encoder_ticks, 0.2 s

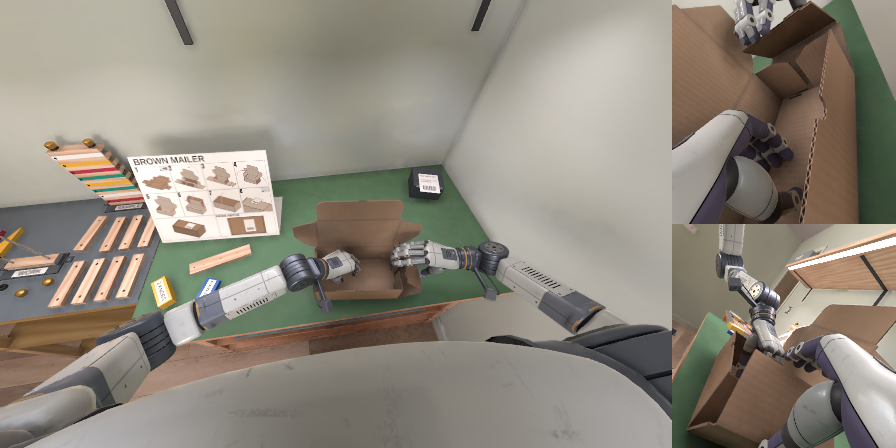R joints -10 56 -19 89 145 -66 -115, 364 -259 91, 15 69 -71, 15 69 70, 96, tips 15 -15 122, 21 106 124, 4 106 125, -12 107 121, -28 102 103. L joints 31 24 -75 99 33 -37 4, 395 -89 23, 8 -20 -98, -37 90 -21, 30, tips 15 -24 124, 21 -69 126, 4 -69 126, -12 -70 122, -28 -72 109. Torso joints 773. Base. Head -9 54. Camera 121 -11 704, 58 -9 -81, -15 -99 0
1933,2685,1835,3057,3703,1296,741,96,15,-15,122,21,106,124,4,106,125,-12,107,121,-28,102,103,2397,2320,1193,3178,2420,1632,2096,30,15,-24,124,21,-69,126,4,-69,126,-12,-70,122,-28,-72,109,773,0,0,2048,1950,2667

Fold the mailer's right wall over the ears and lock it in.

1924,2661,1864,3099,3663,1318,788,96,16,-11,123,21,105,124,4,106,125,-13,107,121,-29,104,102,2392,2320,1189,3166,2420,1646,2091,37,16,-17,126,21,-70,125,4,-69,126,-12,-70,122,-28,-72,109,773,0,0,2048,1951,2666
